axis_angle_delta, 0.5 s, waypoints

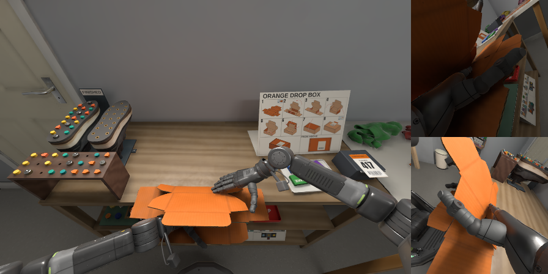R 364 -134 823, -23 2 -97, 11 99 0, 96, tips 120 32 42, 22 147 92, 3 154 101, -18 144 98, -39 125 83. L 324 35 749, 25 -28 -93, -61 70 -37, 96, tips 124 -27 31, 27 -145 95, 4 -156 99, -16 -146 96, -41 -122 86. Base. Head 0 42. Camera 85 -1 1407, 73 0 -69, 0 -100 0

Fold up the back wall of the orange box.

right position: -0.5 -0.2 -1.9; rotation: -0.48 -0.87 0.10 12.0; gripper: 9.1; index: 0.9 -0.2 0.2; middle: 1.0 -0.3 0.3; ring: 0.1 0.0 0.0; little: 0.0 0.0 0.0
left position: -0.3 0.3 -1.2; rotation: 0.71 0.71 0.03 3.4; thumb: 0.0 0.1 0.0; index: 0.3 -0.7 -1.2; middle: 0.3 1.1 1.1; ring: -0.7 0.3 0.2; little: 0.2 0.0 0.2
base: 0.0 0.0 0.0
